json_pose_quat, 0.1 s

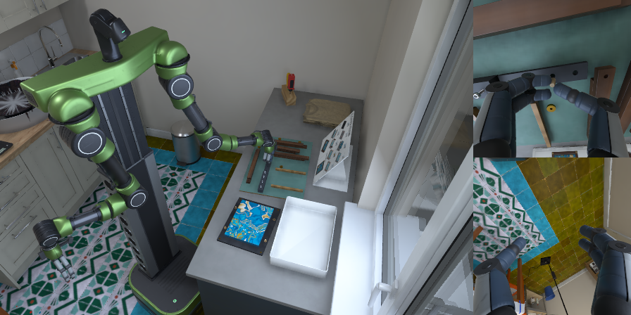R 43 -494 197, 32 -13 -94, 95 0 32, 84, tips 0 -51 146, 12 50 147, -12 50 147. L 256 693 36, 0 0 -100, -14 99 0, 2, tips 0 11 129, 12 -9 131, -12 -8 130. Base. Camera 1065 -599 1443, -47 57 -67, 79 61 -3
{"right": {"position": [0.043, -0.494, 0.197], "rotation": [0.160, 0.702, 0.691, 0.069], "gripper": 0.084, "thumb": [0.000, -0.051, 0.146], "index": [0.012, 0.050, 0.147], "middle": [-0.012, 0.050, 0.147]}, "left": {"position": [0.256, 0.693, 0.036], "rotation": [0.001, 0.069, -0.998, 0.000], "gripper": 0.002, "thumb": [0.000, 0.011, 0.129], "index": [0.012, -0.009, 0.131], "middle": [-0.012, -0.008, 0.130]}, "base": [0.000, 0.000, 0.000]}

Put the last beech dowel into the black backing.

{"right": {"index": [0.012, 0.051, 0.147]}, "left": {"position": [0.256, 0.693, 0.047], "gripper": 0.001, "thumb": [0.000, 0.010, 0.129], "index": [0.012, -0.008, 0.131]}}
